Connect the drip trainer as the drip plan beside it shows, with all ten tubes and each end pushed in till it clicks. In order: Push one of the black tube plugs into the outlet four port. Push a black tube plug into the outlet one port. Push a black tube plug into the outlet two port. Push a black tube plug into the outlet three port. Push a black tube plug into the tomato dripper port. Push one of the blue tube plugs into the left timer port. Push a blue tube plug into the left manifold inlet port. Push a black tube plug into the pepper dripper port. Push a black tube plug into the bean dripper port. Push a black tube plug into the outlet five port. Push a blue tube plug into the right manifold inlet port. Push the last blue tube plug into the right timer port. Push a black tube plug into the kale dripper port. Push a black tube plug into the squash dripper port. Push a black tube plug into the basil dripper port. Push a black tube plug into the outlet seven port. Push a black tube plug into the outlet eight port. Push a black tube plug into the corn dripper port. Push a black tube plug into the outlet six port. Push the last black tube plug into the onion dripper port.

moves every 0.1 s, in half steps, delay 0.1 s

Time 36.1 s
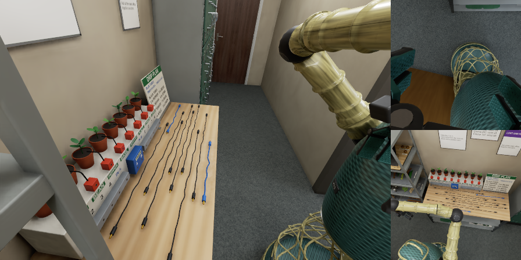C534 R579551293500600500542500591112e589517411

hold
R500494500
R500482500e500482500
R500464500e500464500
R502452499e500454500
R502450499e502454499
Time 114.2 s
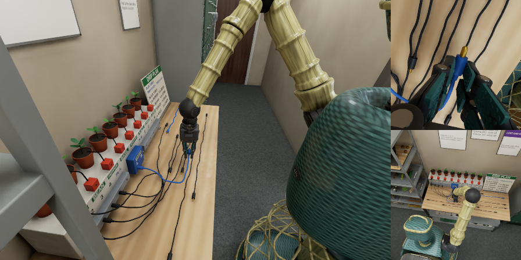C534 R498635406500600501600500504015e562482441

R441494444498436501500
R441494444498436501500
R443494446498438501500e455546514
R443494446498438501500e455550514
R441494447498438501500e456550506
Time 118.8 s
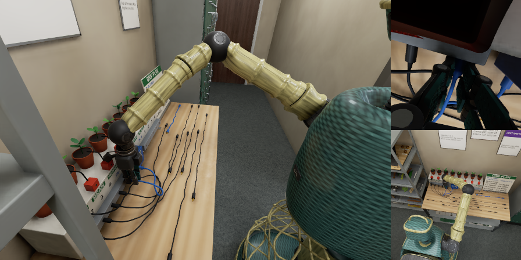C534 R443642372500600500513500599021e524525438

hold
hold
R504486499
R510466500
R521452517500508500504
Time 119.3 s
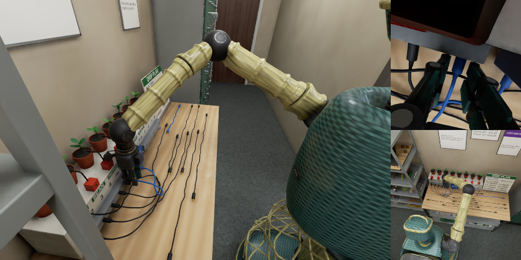C534 R443640372500600500513500599028e525525438

R531450547500522500500e539456538
R539466579500536500508e549456556
R541490602500546500500e548464562
R542508612502550499505e546470563
R540514613500550497500e547476560
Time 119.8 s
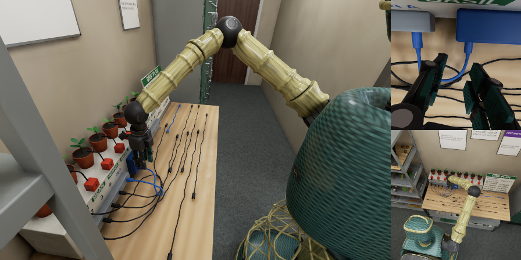C534 R453632391499600500542500591039e536513449

R541514615499552498505e549476556
R541514615500552500500e549478553
R541512615502552499504e546480550
R540514613502550499500e547482547
R538512615502550499505e547484544
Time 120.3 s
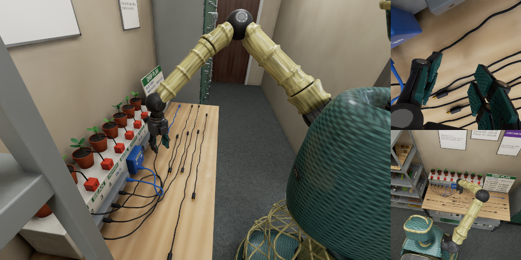C534 R465637425499600500582501557051e552506467

R541514615502550499500e548486542
R540512613500552500505e546488540
R540512613502552499500e544490537
R536512609502548499503e539492533
R535512597502542499500e535494529
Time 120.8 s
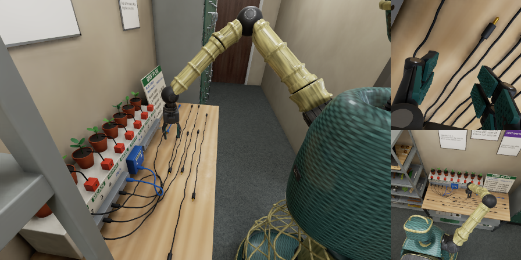C534 R476641456500600500599500512064e565504479

R529510579502534499500e527496522
R519506554502524499500e518498514
R509502528502514499500
R503500510
R501498502501502502503
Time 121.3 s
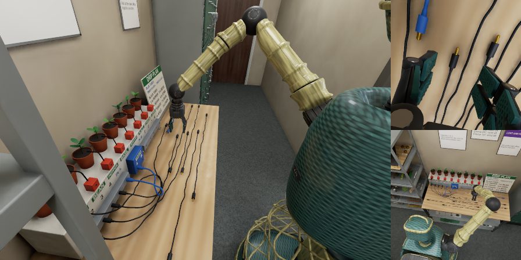C534 R481642469500600500600500492064e569504483

R502498499501500502503
hold
R499500498
hold
hold
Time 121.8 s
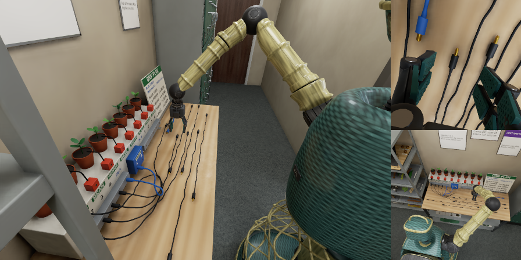C534 R481642469500600500600500492067e569503482

hold
R497512492500500500460
R495528486500500500460
R492538483500500500460
R492536486500500500467
R495530491e478518497
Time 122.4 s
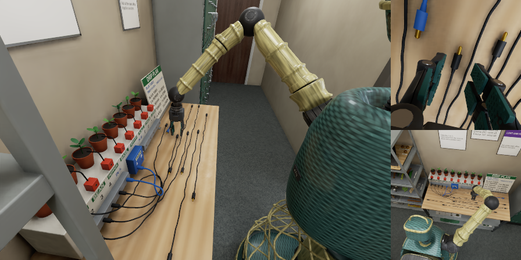C534 R480648467500600500600500492022e563506480

R499524496e487516503
R499520498
R499518498
hold
R502502499
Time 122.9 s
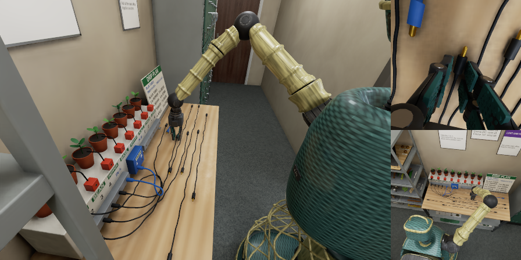C534 R479655466500600500600500492021e560509480

R502498499500500500480
hold
hold
hold
hold
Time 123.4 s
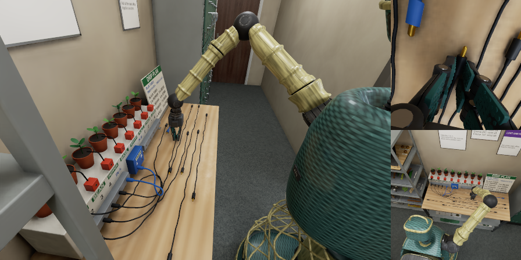C534 R479655466500600500600500492013e560509480

hold
R500478500
R502452499
R502422499e541464504
R501402494502498499500e549460505
R496396475502490499500
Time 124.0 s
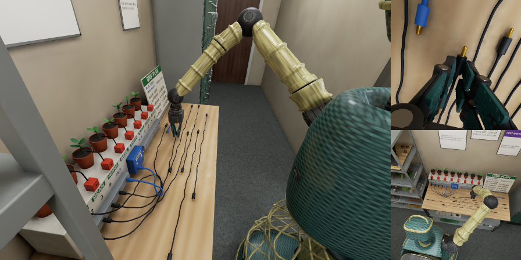C534 R479645466499600500600501492013e566504480

R489404450500478500500
R479430418499466498500e503478478
R472456395500456497500e478494474
R470476386502450499500e464502467
R470480384500450500500e460504465
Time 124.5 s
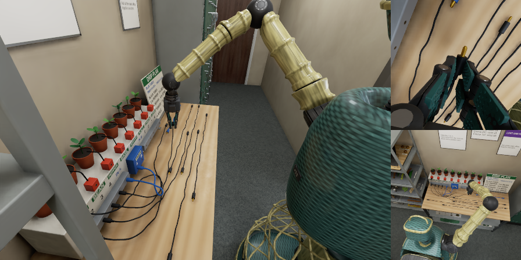C534 R475623449500600501599500517013e570496475

R470480384497450500500e459506463
R470480384497450500500e458508462
R469482385498450501500e457512460
R470480384498450501500e455512459
R470478384498450501500e456514456
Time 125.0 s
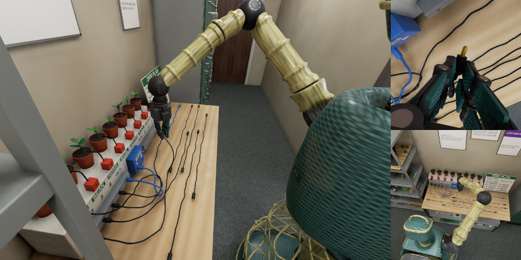C534 R466618418500600501580499560013e558497464

R472480385500450500500e453516453
R470482386500452500500e454518450
R469482385497452500500e453520446
R469482385497450500500e453522443
R468484391498452501500e453526443
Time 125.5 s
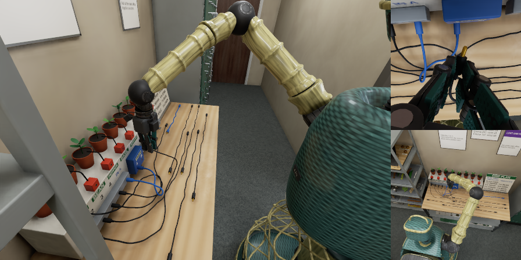C534 R457612383500600501540499592013e542503447

R455498413500462500500e451536447
R443512440498472501500e452542454
R449520471498486501500e464538473
R464518493
R482508504500500503500
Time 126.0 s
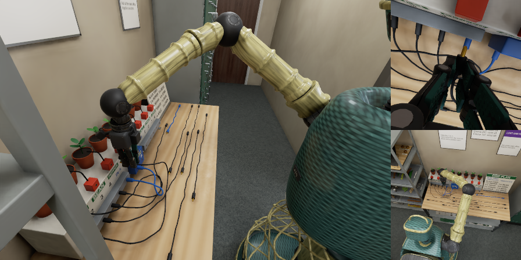C534 R445614366501600500514499599013e531512436

hold
hold
R500500500
R497500500
R494502495
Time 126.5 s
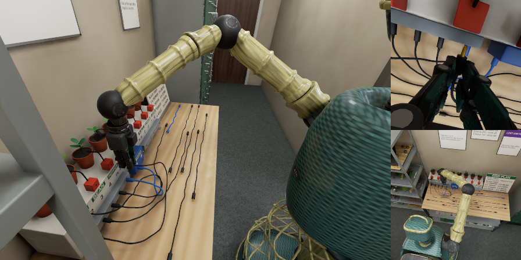C534 R443614367500600500514500599013e531513436

R488504491
R484504492
R485504497
R486502501
R486500501
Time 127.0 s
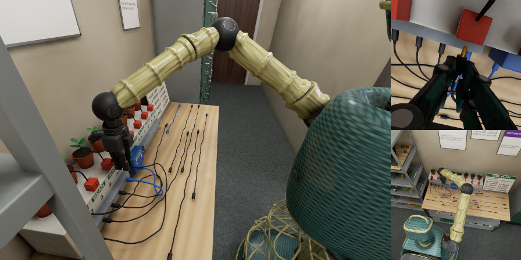C534 R440615365500600500514500599013e529514434

R483498501
R478498502
R475500504
R475500504
R480500503
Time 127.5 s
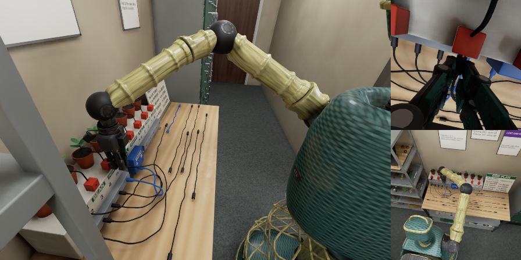C534 R436615366501600500514500599013e527517432

R488500501500500503500
R496500501
R504500499e506496511
R506500498
hold
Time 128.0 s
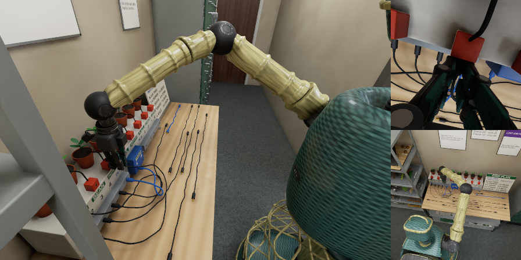C534 R435615366500600500514500599013e527517433

hold
R504500499500500500515
hold
hold
R502498499
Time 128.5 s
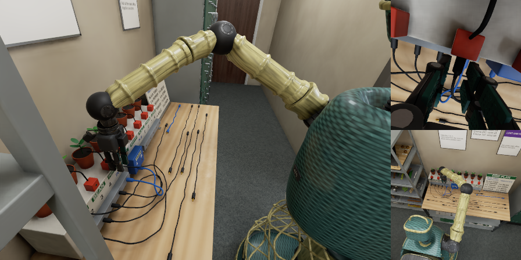C534 R436615366499600500514500599028e528517433

R506488498500498500500
R516470501500496500500
R530470512500484500506
R546492530500462500500
R554522544500446497508e521506572
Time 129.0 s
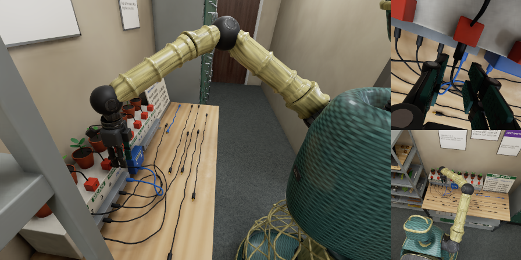C534 R442611369499600500499500600034e532513439

R556542550500440497500e517520581
R556552553500438500506e516524579
R558554551500436500500e519526576
R558554551500436500506e519530574
R556554553500436497500e520532571
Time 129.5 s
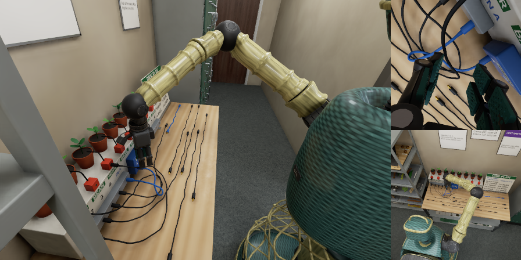C534 R456623381499600500448499585050e536517456

R555552554500436497506e520532568
R555552551500438500500e524532567
R552550548500440500505e525530562
R550546545502446499500e523530556
R538536536502456499500
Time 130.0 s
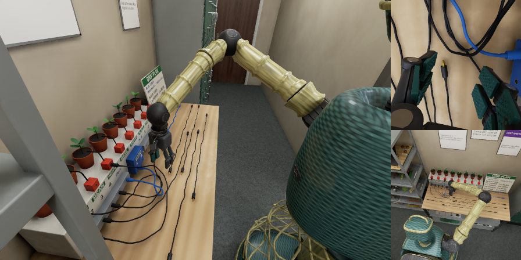C534 R472638396500600500407499538065e544528477

R527526525500470500500
R514514512500484500500
R507504502
R500500500502498499500
hold
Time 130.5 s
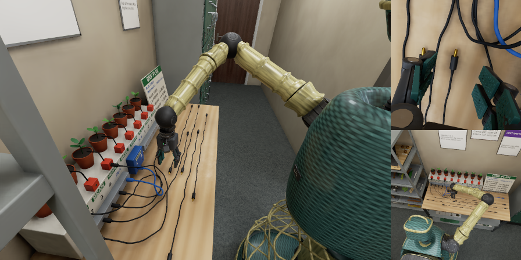C534 R476642400500600501403500523065e546530481

hold
R502512506500494500460
R505528514500488500460
R505538516500486500464
R507538515500486500500e498526514
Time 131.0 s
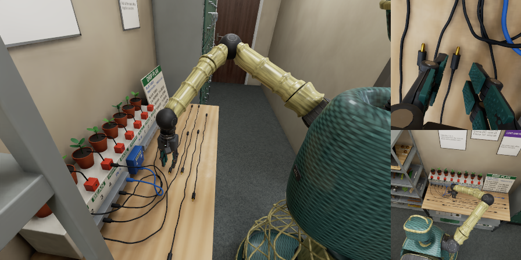C534 R477646402500600501401500517024e546531482

R505532509500490500500
R501524504
R500520500
R500518497
R500510500
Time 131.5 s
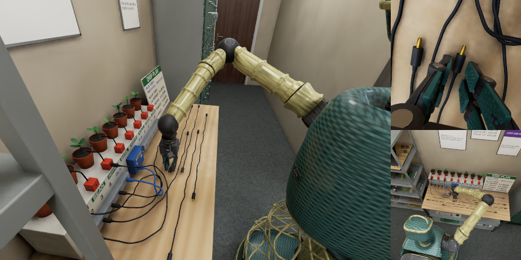C534 R477654404500600501401500511023e544536483

hold
hold
R502498499500500500478
hold
hold
